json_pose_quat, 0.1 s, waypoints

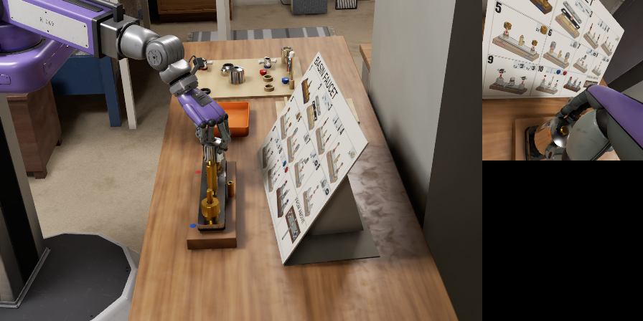R 609 -268 104, 0 1 -100, 84 -55 0, 40, tips 15 17 122, 23 72 123, 6 71 123, -8 28 64, -17 31 56. Camera 832 -1480 824, -11 84 -53, 99 11 -4
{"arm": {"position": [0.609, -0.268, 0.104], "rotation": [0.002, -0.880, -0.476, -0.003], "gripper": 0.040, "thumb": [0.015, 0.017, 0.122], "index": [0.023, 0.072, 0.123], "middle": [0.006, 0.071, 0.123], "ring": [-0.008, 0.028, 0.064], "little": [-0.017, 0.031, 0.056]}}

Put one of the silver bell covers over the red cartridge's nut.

{"arm": {"position": [0.609, -0.268, 0.105], "gripper": 0.026, "thumb": [0.016, 0.037, 0.117], "index": [0.023, 0.063, 0.121], "middle": [0.006, 0.063, 0.120], "ring": [-0.008, 0.028, 0.063], "little": [-0.016, 0.030, 0.058]}}
